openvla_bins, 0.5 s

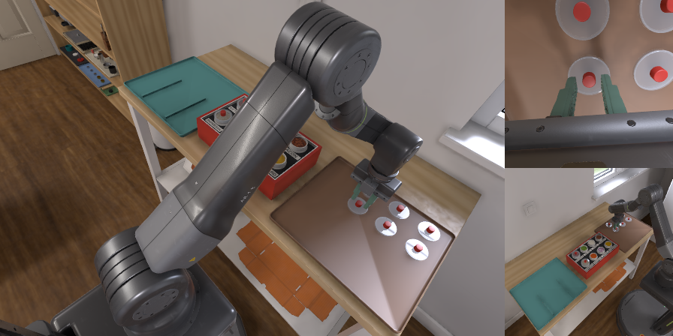R 313 91 798, -7 64 77, 69 59 -42, 30. Base. Camera 689, 7 -64 -77

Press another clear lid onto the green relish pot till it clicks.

127 134 134 128 127 128 19 128 128 128
